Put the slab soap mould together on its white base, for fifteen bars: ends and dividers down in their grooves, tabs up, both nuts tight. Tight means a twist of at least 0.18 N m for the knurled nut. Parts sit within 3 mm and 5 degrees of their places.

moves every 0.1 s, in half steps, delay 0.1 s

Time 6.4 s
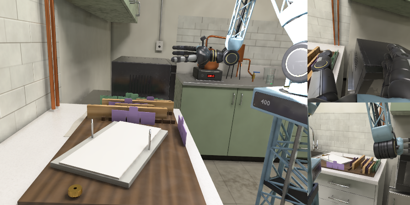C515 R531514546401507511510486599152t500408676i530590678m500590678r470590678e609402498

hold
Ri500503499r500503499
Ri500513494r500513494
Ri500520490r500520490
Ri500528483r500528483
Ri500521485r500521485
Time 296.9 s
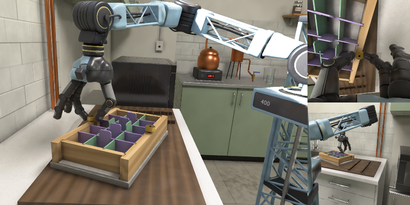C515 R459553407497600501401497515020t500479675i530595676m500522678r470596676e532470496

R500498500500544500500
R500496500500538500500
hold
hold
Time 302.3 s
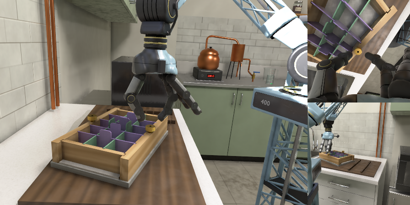C515 R503546393501600499595500531036t500469675i530625657m500529678r470625657e556421480

R497524495502498496500
R495532493504498495500
R498528494
R501522497
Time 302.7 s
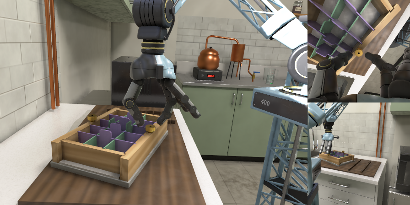C515 R503550392503600500595497532036t500469675i530625657m500529678r470625657e553424478

R500516500500500500500m500498500
Rt500504500m500495500
R500504500
Rm500495500
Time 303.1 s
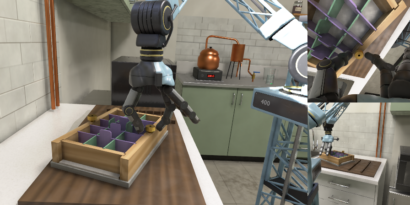C515 R503553392504600501595496532031t500471675i530625657m500526678r470625657e550425477

Rt500504501m500495500
Rm500499500
Rt500504501m500501500
Rt500505500
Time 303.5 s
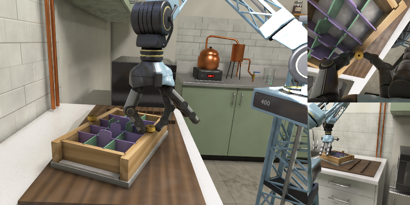C515 R503553392504600501595496532026t500475676i530625657m500523678r470625657e550425477

Rt500504499i500499501m500493498
Rt500512495i500495505m500478492r500495504
Rt500520491i500493506m500466485r500493506
Rt500523489i500493506m500463482r500493506
R500498500500504500500t500524490i500492506m500463482r500492506
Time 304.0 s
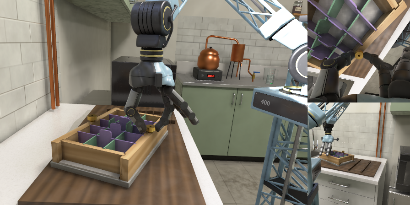C515 R503554392504600501595496532021t500478676i530621660m500522678r470621660e550426477

R500498500500528500500t500523490i500492506r500492506
R500498500500554500500i500492506r500492506
R500498500500568500500i500492505r500492505
R501498502500568500500i500492505r500492505
